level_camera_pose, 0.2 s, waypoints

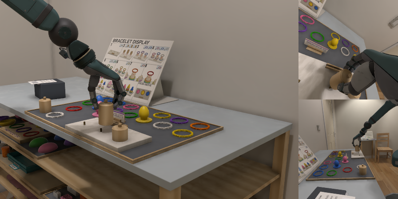R -125 230 922, 0 100 0, 93 0 36, 37, tips 15 18 124, 24 69 125, 7 71 125. Base. Camera 1135, 0 23 97, 100 0 0
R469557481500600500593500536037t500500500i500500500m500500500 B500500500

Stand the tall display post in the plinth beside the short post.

R465559479500600500593500536021t501514497i499494499m500493498
